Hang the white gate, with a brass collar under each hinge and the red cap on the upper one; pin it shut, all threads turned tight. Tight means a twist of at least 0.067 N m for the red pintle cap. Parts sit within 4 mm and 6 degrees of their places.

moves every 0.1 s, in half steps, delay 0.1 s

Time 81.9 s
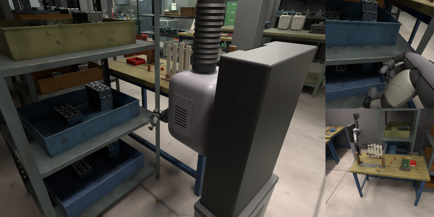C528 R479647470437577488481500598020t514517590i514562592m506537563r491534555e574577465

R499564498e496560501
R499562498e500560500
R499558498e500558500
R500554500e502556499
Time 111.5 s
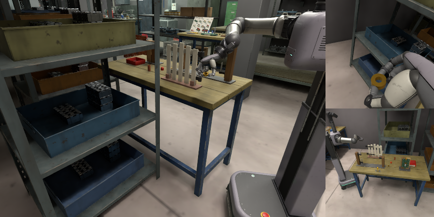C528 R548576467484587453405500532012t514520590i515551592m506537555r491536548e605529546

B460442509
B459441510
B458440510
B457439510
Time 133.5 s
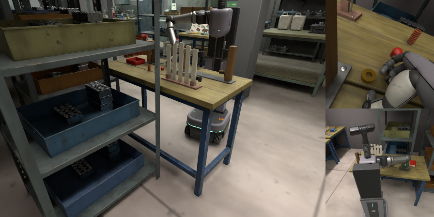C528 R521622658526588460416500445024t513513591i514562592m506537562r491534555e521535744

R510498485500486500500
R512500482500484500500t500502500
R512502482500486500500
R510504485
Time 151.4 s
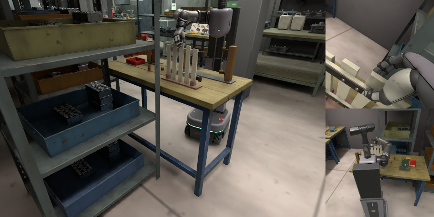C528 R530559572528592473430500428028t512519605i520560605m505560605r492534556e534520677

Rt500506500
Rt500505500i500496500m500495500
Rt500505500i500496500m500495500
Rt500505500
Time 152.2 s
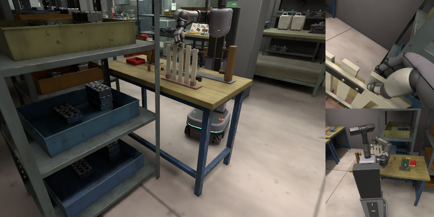C528 R530559572528592473430500428008t513530605i520551605m505549606r492534556e534520677

Rt500500499i500496500m500501499
Rt500504499i501500500m500498499
Rt502520493i499494497m500491496r500500498
Rt504534483i497487493m499484492
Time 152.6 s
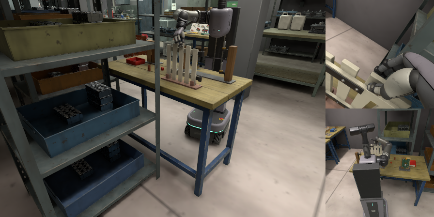C528 R530559572528592473430500428006t513531605i520549605m505549605r492534556e534520677

Rt506541474i496480490m498479488r500500497
hold
Rt507538475r500500498
Rr500500498
Rr500500498
hold
Rm498479487r500500498
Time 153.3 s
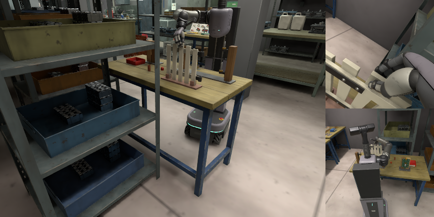C528 R530559572528592473430500428003t512533604i519549605m505549605r492534550e534520677

hold
Rr500496503
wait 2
Rr501497504
hold
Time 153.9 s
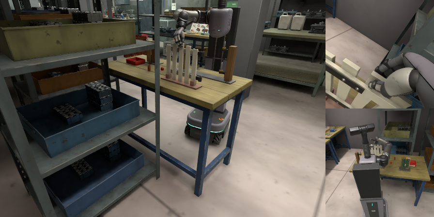C528 R530559572528592473430500428003t512533604i519549605m505549605r492530554e534520677

hold
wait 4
R502490501
R502482501
R502468501
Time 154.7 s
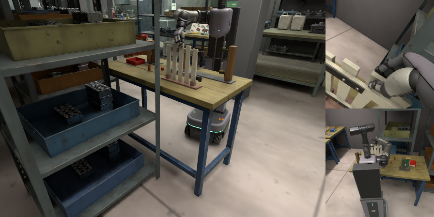C528 R530559572528592473430500428003t512533604i519549605m505549605r493528556e534520677

R504454501
R505448503
R505442503
R503434503
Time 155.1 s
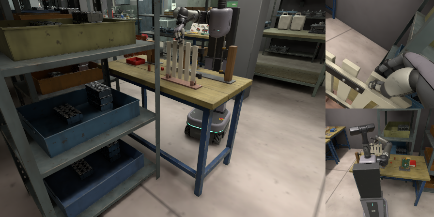C528 R530552572528592473430500428003t512533604i519549605m505549605r493528556e535516677

R505424505
R515422515500502500500
R528426527
R550444546500502500500e479474535
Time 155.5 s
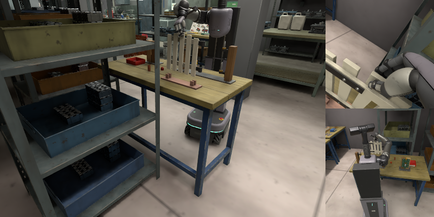C528 R531542573528592473430500429003t512533604i519549605m505548605r493528556e535512677

R570466563500504500500
R582484577
R585492582502504499500
R588496583501504498500
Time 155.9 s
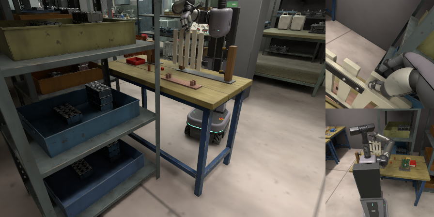C528 R543537583527592472429500430003t513533604i519549605m505548605r493528556e531508684

R587498581501504498500
R589500581502504499500
R587500581502504499500
R585498582e494488523
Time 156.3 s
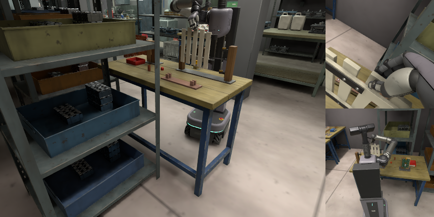C528 R559537598527592472427501432003t513533604i519549605m505548605r493528556e527504693

R579496580
R570494570
R559494560
R547496547
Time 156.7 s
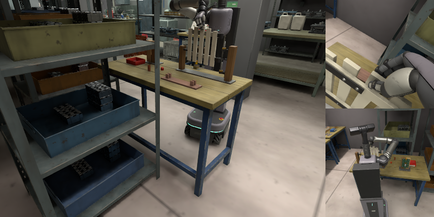C528 R570537609527592472426501433003t513533604i519549605m505548605r493528556e527503696

R535496534
R523496523
R515496515
R508496508
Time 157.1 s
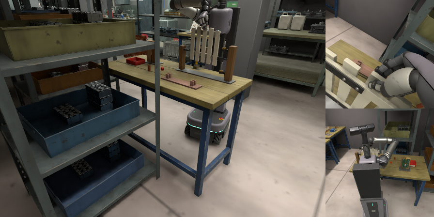C528 R575537615527592472426501432003t513533604i519549605m505548605r493528556e527501697

hold
hold
R502496501500496500500
R502494501498492501500
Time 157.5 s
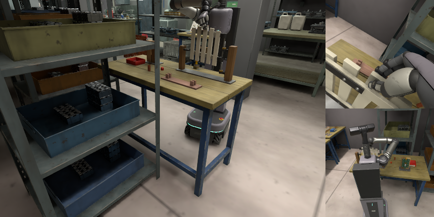C528 R576537615527592472426501432003t513533604i519549605m505548605r493528556e527501697

R502494501498490501500
R502496501498488501500
R502496501498486501500
R502498501499488502500
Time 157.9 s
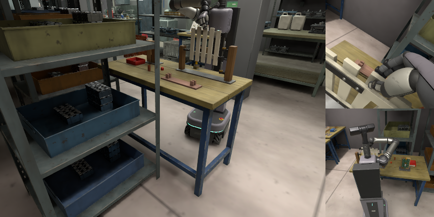C528 R576537615529592473431500427003t513533604i519549605m505548605r493528556e526502698

R503498503498492501500
R503500503498496501500
hold
hold
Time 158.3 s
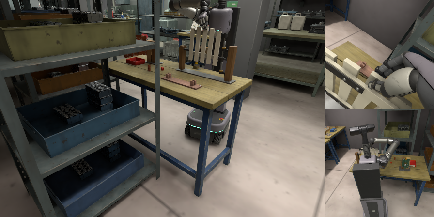C528 R576538615530592473434499425003t513533604i519549605m505548605r493528556e525502699

hold
R506498500
R508502500
R508506500
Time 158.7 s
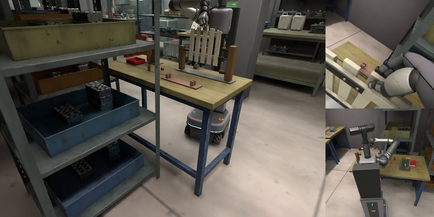C528 R576538615530592473434499425003t513533604i519549605m505548605r493528556e525502699

R504506501
R502506501
R502506501
R502506501
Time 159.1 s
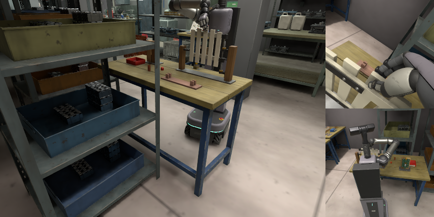C528 R576540615530592473434499425003t513533604i519549605m505548605r493528556e525503699

R502504501
R504504501
hold
hold
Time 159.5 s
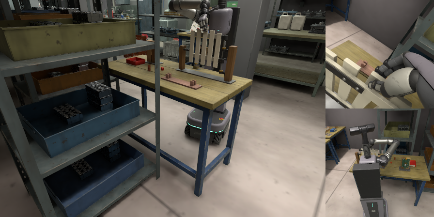C528 R576542615530592473434499425003t513533604i519549605m505548605r493528556e525503699

hold
hold
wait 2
R501498502
R501502502498500499500
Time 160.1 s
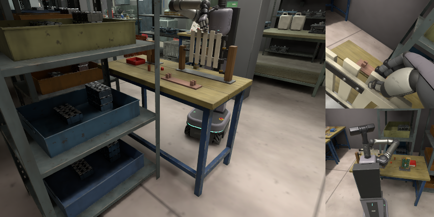C528 R576542615530592473434499425003t513533604i519549605m505548605r493528556e525504698

R501504502
R502506501
R502508501
R502510501e497514497
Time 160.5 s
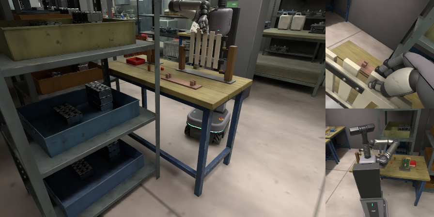C528 R576544615530591472434499425003t513533604i519549605m505548605r493528556e525505699

R502518501e495516497
R502524501
R502530501
R502532501
